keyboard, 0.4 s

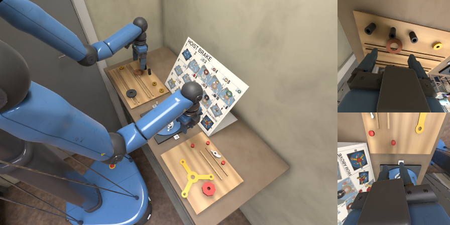R 72 684 425, 0 100 0, -73 0 -68, 32. L -189 705 898, -16 98 -10, 52 0 -86, 87. Base. Camera 790, -1 80 60, 100 1 0

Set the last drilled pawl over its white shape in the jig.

R> d88 s58 q3
